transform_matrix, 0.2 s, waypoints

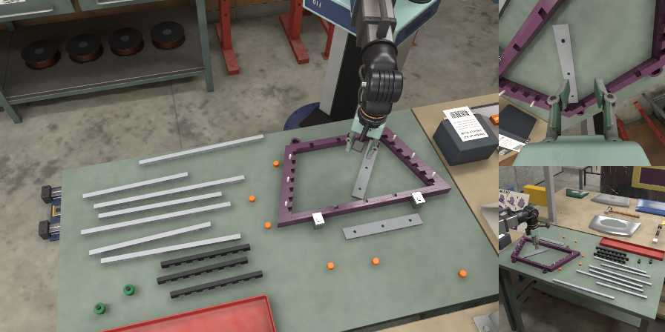R 497 368 89, 0 0 -100, 34 -94 0, 42. Base. Camera 1166 628 965, -40 -40 -82, -70 71 -1
matrix: 0.939 0.343 0.003 0.497 0.343 -0.939 -0.003 0.368 0.002 0.003 -1.000 0.089; gripper: 0.042
base: 0.000 0.000 0.000

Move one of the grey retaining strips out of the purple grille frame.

matrix: 0.934 0.358 -0.001 0.476 0.358 -0.934 0.004 0.395 0.001 -0.004 -1.000 0.065
